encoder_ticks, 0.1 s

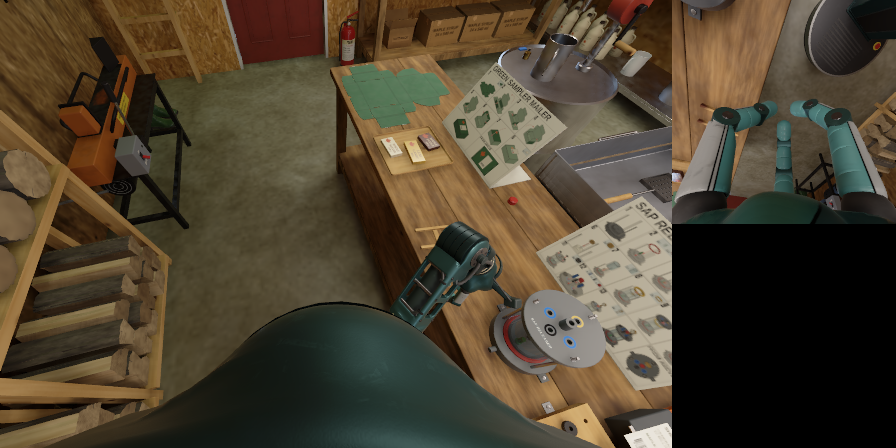R joints 40 13 120 -26 -100 -150, 338 -276 210, 0 0 -100, -15 99 0, 19, tips 0 -18 152, 15 9 153, -15 9 153. Torso joints 779. Base. Head 1 57. Camera 96 2 860, 54 1 -84, 3 -100 0
2498,2193,3414,1753,909,337,19,0,-18,152,15,9,153,-15,9,153,779,0,0,2048,2065,2701

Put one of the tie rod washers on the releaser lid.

2502,2192,3418,1756,908,334,19,0,-18,153,15,9,153,-15,9,153,779,0,0,2032,2065,2700
